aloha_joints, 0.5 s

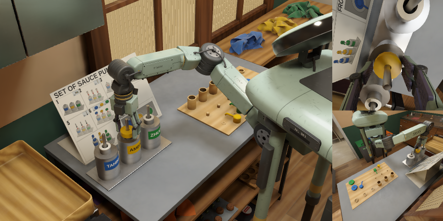R joints -5 116 -83 87 -64 98 150, 542 419 145, 0 0 -100, -82 -58 0, 61. Torso joints 609. Base. Camera -474 836 1042, 69 -40 -60, -51 -86 -3
[-0.087, 2.019, -1.446, 1.518, -1.121, 1.704, 2.621, 0.51, 0.609, 0.000, 0.000, 0.000]

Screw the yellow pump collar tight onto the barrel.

[-0.100, 1.925, -1.351, 1.519, -1.220, 1.789, 1.619, 0.51, 0.609, 0.000, 0.000, 0.000]
